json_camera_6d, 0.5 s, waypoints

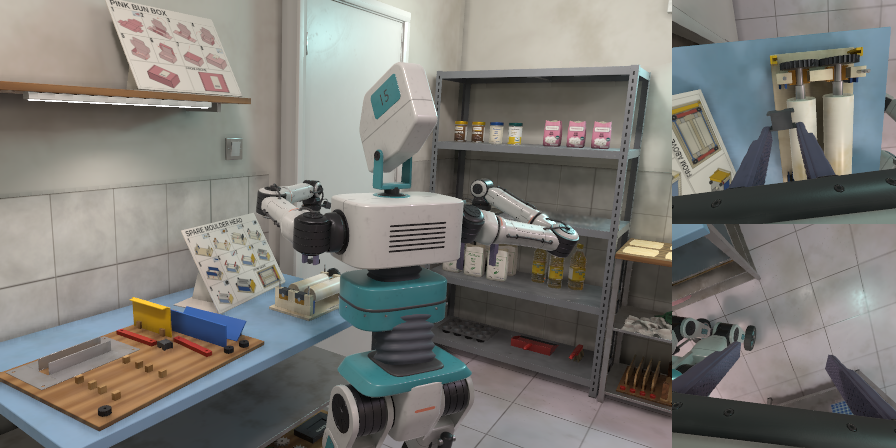R 476 135 1833, -3 98 18, 90 -5 42, 128. L -92 131 1946, -2 98 18, 84 12 -53, 37. Base. Camera 635, 3 -98 -19
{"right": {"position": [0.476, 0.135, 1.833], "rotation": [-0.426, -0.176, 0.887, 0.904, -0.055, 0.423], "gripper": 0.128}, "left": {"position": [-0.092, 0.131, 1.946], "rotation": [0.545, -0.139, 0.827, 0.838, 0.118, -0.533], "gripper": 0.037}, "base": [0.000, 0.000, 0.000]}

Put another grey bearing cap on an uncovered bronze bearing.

{"right": {"position": [0.477, 0.135, 1.829], "rotation": [-0.425, -0.182, 0.887, 0.905, -0.053, 0.422], "gripper": 0.128}, "left": {"position": [-0.090, 0.129, 1.943], "rotation": [0.546, -0.143, 0.826, 0.837, 0.123, -0.532], "gripper": 0.027}, "base": [-0.002, 0.000, -0.104]}
